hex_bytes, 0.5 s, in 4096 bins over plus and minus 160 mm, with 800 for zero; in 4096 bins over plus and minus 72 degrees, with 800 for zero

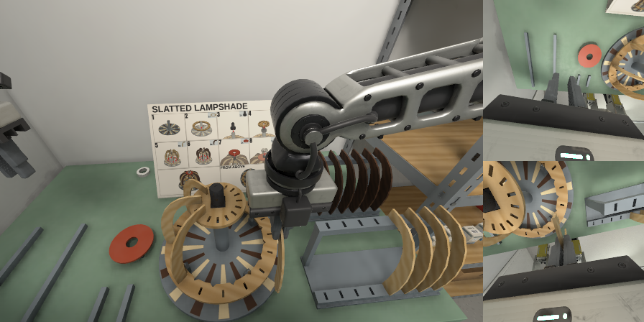R 65 299 189, 1 100 0, 100 -1 10, 4. L -406 234 271, 0 100 0, 100 0 -6, 18. Base. Head 2 38. Camera 506, 0 62 78, 100 0 0

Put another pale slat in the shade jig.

84834481E800800800FFF800800800800800800D4E800800800800800
